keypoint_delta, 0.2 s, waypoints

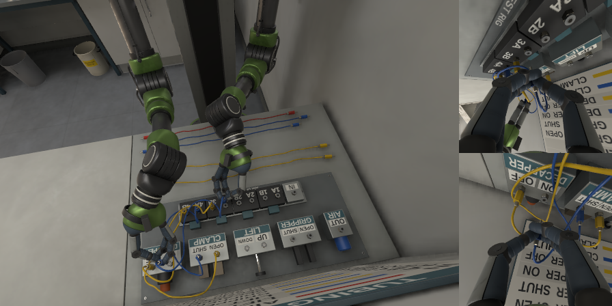R -201 564 31, 12 71 -69, 87 26 42, 0, tips 0 -3 142, 12 -1 143, -12 14 147. L -37 591 188, -24 72 -66, 78 -26 -57, 0, tips 0 4 142, 12 1 143, -12 -13 146. Base. Camera 707, -4 87 48, 100 5 0

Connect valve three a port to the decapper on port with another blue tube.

R500516500499500500499500500t500511494i500496497m500481492 L500500500t500489494i500506497m500516494 B501500500
